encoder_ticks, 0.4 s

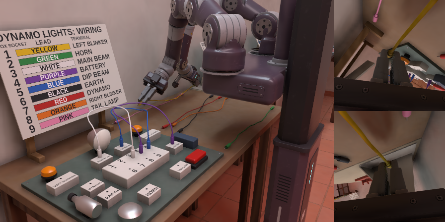R joints -3 59 20 88 100 -53 -3, 463 -343 66, 4 -78 -62, 98 -9 17, 11. L joints -35 67 6 84 131 -68 8, 440 116 92, 6 81 -58, -89 -22 -39, 11. Torso joints 803. Base. Camera -328 1003 468, 55 -76 -34, -81 -59 0
2014,2723,2277,3046,3187,1448,2012,11,1652,2816,2114,3008,3535,1278,2143,11,803,0,0,2048

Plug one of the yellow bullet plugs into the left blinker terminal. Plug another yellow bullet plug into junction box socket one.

1979,2584,2314,3136,3220,1515,2221,0,1677,2590,2196,3220,3413,1456,2515,0,803,0,0,2048
